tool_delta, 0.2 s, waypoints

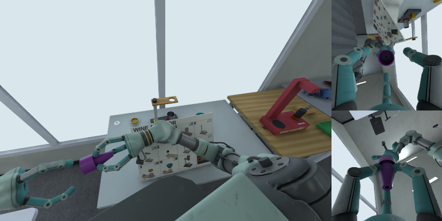R -215 408 195, -87 0 -49, 30 -79 -53, 31, tips 0 -23 146, 21 13 146, -19 11 146. L -296 405 151, 79 37 50, -61 35 71, 85, tips 0 50 146, 44 -25 147, -43 -25 147. Base. Head -29 44. Camera 689, 0 69 72, 100 0 0

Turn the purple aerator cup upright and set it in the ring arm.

R500500500500500500485t500515494i482489491m519490490 L497497511500500500492t500495500i496502500m504502500 B500500500 E501500
